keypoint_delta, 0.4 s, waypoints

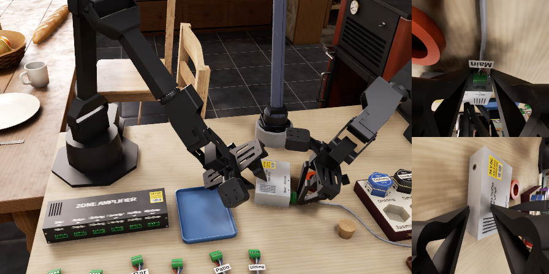R 120 576 638, 64 74 22, 75 -66 0, 32. L 210 585 606, -43 90 6, -18 -2 -98, 29. Camera 1409, 0 58 82, 100 -1 0

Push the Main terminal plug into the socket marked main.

R500500500504497500497503500 L499499500506503499506503499
